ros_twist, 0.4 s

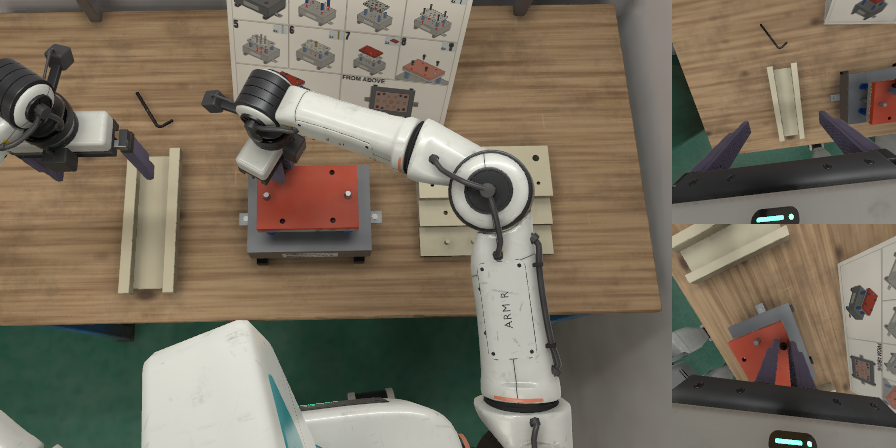R 519 0 161, 0 0 -100, 81 -59 0, 18. L 521 269 237, 0 0 -100, -10 -100 0, 128. Base. Camera 178 -46 1104, 25 -3 -97, -12 -99 1

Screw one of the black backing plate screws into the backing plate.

right_twist: {linear: {x: 0.000, y: 0.001, z: 0.000}, angular: {x: 0.00, y: 0.00, z: 2.08}}
right_gripper: {position: 0.018}
left_twist: {linear: {x: 0.000, y: 0.000, z: 0.000}, angular: {x: 0.00, y: 0.00, z: 0.00}}
left_gripper: {position: 0.128}
cmd_vel: {linear: {x: 0.000, y: 0.000}, angular: {z: 0.000}}
